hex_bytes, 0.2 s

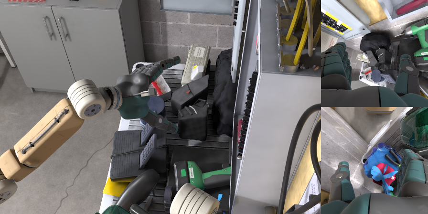R 26 938 315, 0 100 0, -58 0 81, 156, tips 0 -96 181, 43 93 184, 14 93 184, -14 93 184, -43 93 184. L -29 803 722, 70 53 48, 8 61 -79, 156, tips 0 97 180, 43 -93 183, 14 -93 183, -14 -93 183, -43 -93 183. Camera 2046, -4 76 65, 100 6 0

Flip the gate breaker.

8008008008008008000008008008008008008008008008008008008008008008009937927D48E6A4D9AD000800800800800800800800800800800800800800800800
